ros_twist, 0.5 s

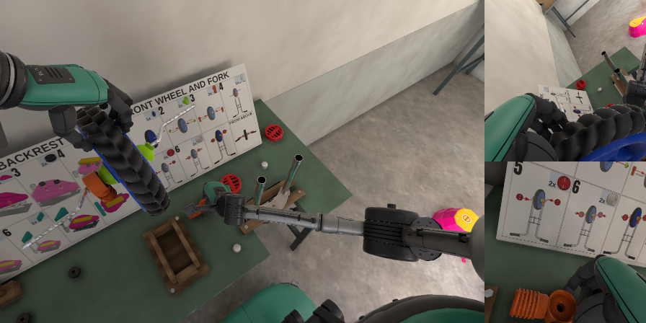R 506 -25 24, 10 24 -96, 92 -38 0, 22, tips 15 21 124, 15 72 125, 7 44 72, -10 40 64, -21 39 58. L 517 121 468, 7 0 -100, -13 99 -1, 44, tips 16 -17 125, 21 -76 126, 4 -76 125, -12 -75 122, -28 -71 109. Base. Camera 192 106 804, 42 -34 -84, -57 -82 5

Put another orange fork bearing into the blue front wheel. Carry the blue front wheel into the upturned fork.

right_twist: {linear: {x: 0.000, y: 0.000, z: 0.036}, angular: {x: 0.00, y: 0.00, z: 0.00}}
right_gripper: {position: 0.007}
right_thumb: {thumb_x: 0.001, thumb_y: 0.004, thumb_z: -0.001}
right_index: {index_x: 0.000, index_y: -0.004, index_z: -0.001}
right_middle: {middle_x: 0.000, middle_y: 0.000, middle_z: -0.008}
right_ring: {ring_x: 0.000, ring_y: 0.000, ring_z: -0.007}
right_little: {little_x: -0.001, little_y: 0.000, little_z: -0.006}
left_twist: {linear: {x: 0.000, y: 0.000, z: 0.000}, angular: {x: 0.00, y: 0.00, z: 0.00}}
left_gripper: {position: 0.029}
left_thumb: {thumb_x: 0.000, thumb_y: 0.000, thumb_z: 0.000}
left_index: {index_x: 0.000, index_y: 0.000, index_z: 0.000}
left_middle: {middle_x: 0.000, middle_y: 0.000, middle_z: 0.000}
left_ring: {ring_x: 0.000, ring_y: 0.000, ring_z: 0.000}
left_little: {little_x: 0.000, little_y: 0.000, little_z: 0.000}
cmd_vel: {linear: {x: 0.000, y: 0.000}, angular: {z: 0.000}}
